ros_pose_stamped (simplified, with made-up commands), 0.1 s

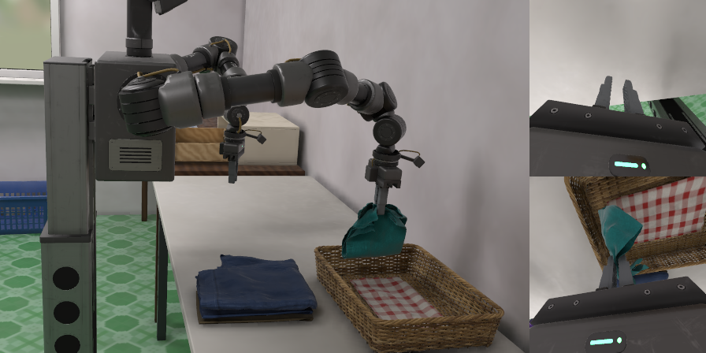R 660 -126 221, 0 4 -100, 2 -100 -4, 6. L 346 323 181, 0 0 -100, -35 -94 0, 21. Base. Camera 54 -1534 666, 20 95 -24, 98 -19 6
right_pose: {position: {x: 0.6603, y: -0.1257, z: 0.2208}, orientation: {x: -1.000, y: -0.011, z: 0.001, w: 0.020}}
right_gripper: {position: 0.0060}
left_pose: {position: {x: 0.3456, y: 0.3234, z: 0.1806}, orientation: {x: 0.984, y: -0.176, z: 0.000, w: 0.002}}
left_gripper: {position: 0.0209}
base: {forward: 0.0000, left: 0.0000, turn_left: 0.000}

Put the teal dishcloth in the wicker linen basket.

right_pose: {position: {x: 0.6698, y: -0.1299, z: 0.2026}, orientation: {x: -0.999, y: -0.011, z: -0.001, w: 0.033}}
right_gripper: {position: 0.0039}
left_pose: {position: {x: 0.3458, y: 0.3236, z: 0.1803}, orientation: {x: 0.984, y: -0.176, z: 0.000, w: 0.002}}
base: {forward: -0.0001, left: 0.0000, turn_left: 0.000}
